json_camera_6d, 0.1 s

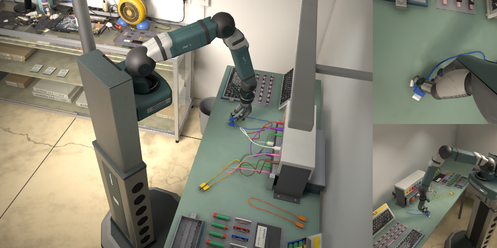R 248 -14 1772, -53 78 33, 69 16 71, 0, tips 53 46 116, 21 45 119, 5 40 64. Base. Camera 1255, 0 -72 -69
{"arm": {"position": [0.248, -0.014, 1.772], "rotation": [-0.501, -0.600, 0.624, 0.688, 0.161, 0.707], "gripper": 0.000, "thumb": [0.053, 0.046, 0.116], "index": [0.021, 0.045, 0.119], "middle": [0.005, 0.040, 0.064]}, "base": [0.000, 0.000, 0.000]}

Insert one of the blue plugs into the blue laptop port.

{"arm": {"position": [0.244, -0.012, 1.769], "rotation": [-0.714, -0.486, 0.503, 0.556, 0.043, 0.830], "gripper": 0.000, "thumb": [0.040, 0.047, 0.120], "index": [0.021, 0.045, 0.119], "middle": [0.006, 0.041, 0.064]}, "base": [0.000, 0.000, 0.000]}
